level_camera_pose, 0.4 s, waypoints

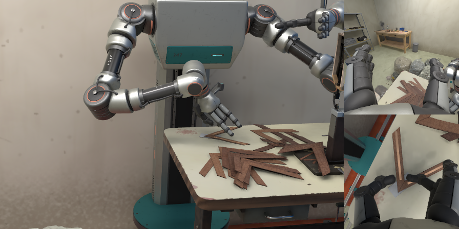R 195 736 1938, 41 88 23, 68 -13 -72, 21, tips 0 -22 129, 23 91 138, 0 17 131, -23 90 139. L 402 319 1710, -71 7 -70, -69 12 72, 126, tips 0 76 145, 23 -74 147, 0 -74 147, -23 -74 147. Camera 772, 2 34 94, 100 -5 0
R549684735541588523568487428021t500500500i500500500m500500500r500500500 L600580678429507430431512572126t500500500i500500500m500500500r500500500

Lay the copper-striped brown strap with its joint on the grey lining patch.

R537670723541588523568487428046t500489500i500511492m500514500r500513489 L601580677
